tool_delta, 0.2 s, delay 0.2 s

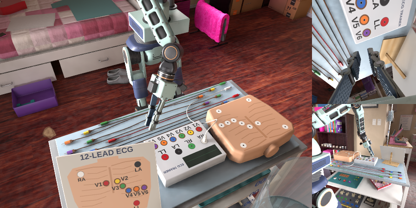R -21 707 633, -28 88 -39, 47 -23 -85, 21. Base. Camera 860, 0 69 72, 100 0 0

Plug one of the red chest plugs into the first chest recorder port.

R469467529504471481500 B500500500
